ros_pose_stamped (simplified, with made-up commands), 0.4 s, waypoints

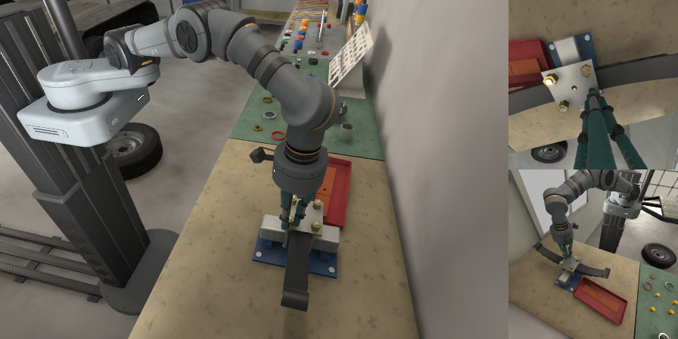R 640 -145 158, -1 0 -100, 47 -88 0, 18. Base. Camera 633 -539 669, -14 72 -68, 98 21 2
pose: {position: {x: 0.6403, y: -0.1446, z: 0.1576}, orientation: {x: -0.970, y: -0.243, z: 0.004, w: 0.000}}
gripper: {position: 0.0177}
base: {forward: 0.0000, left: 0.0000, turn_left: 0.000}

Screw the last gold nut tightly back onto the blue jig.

pose: {position: {x: 0.6404, y: -0.1436, z: 0.1577}, orientation: {x: -0.979, y: 0.203, z: 0.006, w: -0.001}}
gripper: {position: 0.0083}
